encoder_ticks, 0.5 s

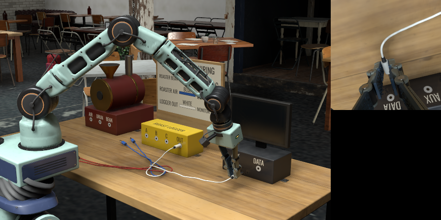R joints 52 47 0 85 26 38 -70, 473 -450 66, 34 -1 -94, 2 100 0, 13. Torso joints 345. Base. Camera -808 -1355 680, 70 67 -25, 69 -73 -1
2637,2582,2043,3021,2342,2478,1247,13,345,0,0,2048

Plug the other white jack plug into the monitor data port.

2602,2642,2024,2900,2330,2525,1308,0,345,0,0,2048
